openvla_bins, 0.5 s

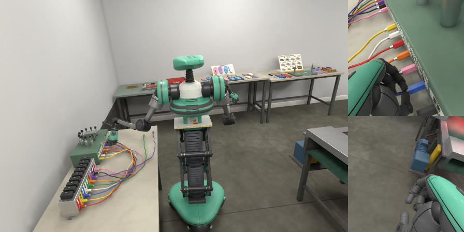R 557 -127 1980, -1 74 68, 100 6 -6, 7, tips 18 31 106, 18 63 108, 6 43 74, -10 40 66, -22 39 60. L -561 258 1820, -26 85 46, -10 -50 86, 0, tips 16 -39 106, 19 -54 108, 6 -45 63, -10 -43 56, -22 -42 51. Base. Camera 1766, -9 -91 -40

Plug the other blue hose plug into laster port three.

128 128 128 128 128 128 20 128 128 128 128 128 128 128 128 128 128 128 128 128 128 128 129 129 129 128 128 128 0 125 145 141 123 111 142 128 128 131 128 128 130 128 130 132 128 128 128
